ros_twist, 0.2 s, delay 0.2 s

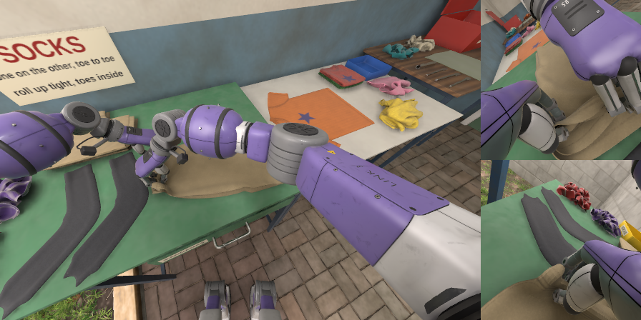R 398 256 843, 0 0 -100, -37 93 0, 0, tips 16 44 122, 27 58 125, 5 59 125, -13 56 122. L 498 302 843, 0 0 -100, -39 92 0, 0, tips 17 -47 120, 22 -59 125, 4 -56 124, -13 -54 122. Base. Head 0 55. Camera 156 0 1309, 57 0 -82, 0 -100 0

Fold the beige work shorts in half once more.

right_twist: {linear: {x: -0.001, y: -0.007, z: 0.051}, angular: {x: 0.00, y: 0.00, z: 0.00}}
right_gripper: {position: 0.000}
right_thumb: {thumb_x: 0.000, thumb_y: 0.000, thumb_z: 0.000}
right_index: {index_x: 0.000, index_y: 0.000, index_z: 0.000}
right_middle: {middle_x: 0.001, middle_y: -0.006, middle_z: -0.001}
right_ring: {ring_x: -0.001, ring_y: -0.005, ring_z: -0.002}
left_twist: {linear: {x: 0.001, y: -0.006, z: 0.048}, angular: {x: 0.00, y: 0.00, z: 0.00}}
left_gripper: {position: 0.000}
left_thumb: {thumb_x: 0.000, thumb_y: 0.000, thumb_z: 0.000}
left_index: {index_x: 0.000, index_y: -0.001, index_z: 0.005}
left_middle: {middle_x: 0.003, middle_y: 0.005, middle_z: 0.002}
left_ring: {ring_x: 0.000, ring_y: 0.000, ring_z: 0.000}
cmd_vel: {linear: {x: 0.000, y: 0.000}, angular: {z: 0.00}}
head: {pan: 0.00, tilt: 0.00}
